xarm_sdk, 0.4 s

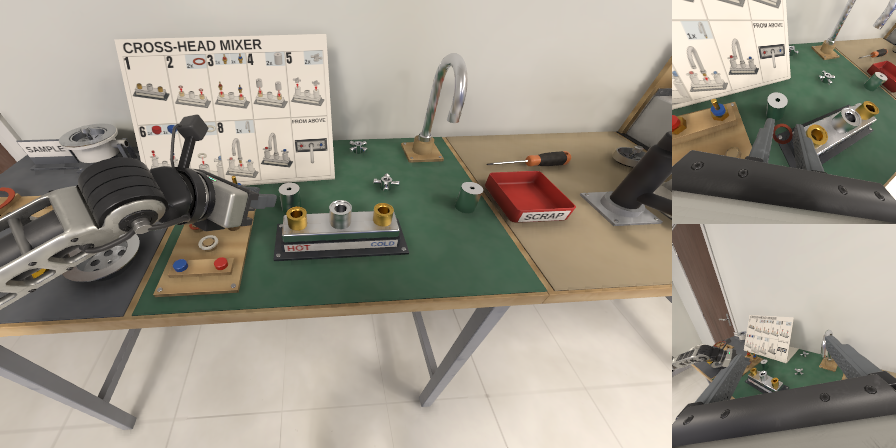R 335 -317 389, 79 62 -7, 62 -78 11, 110. L 504 118 97, 70 -44 -57, -54 -84 0, 27. Base. Head -1 44. Camera 122 -1 399, 72 -1 -69, -2 -100 0
right.set_servo_cartesian([334.8, -316.9, 389.3, 121.6, -82.3, 96.7])
right.set_gripper_position(850)
left.set_servo_cartesian([503.6, 117.9, 96.5, -179.7, -55.5, -32.8])
left.set_gripper_position(210)
base.move(0.0, 0.0, 0.0)
head.move(-1.0, 43.9)

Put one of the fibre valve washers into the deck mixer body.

right.set_servo_cartesian([334.8, -317.0, 389.1, 121.5, -82.3, 96.8])
left.set_servo_cartesian([480.0, 32.4, 120.8, -180.1, -55.6, -39.4])
left.set_gripper_position(180)
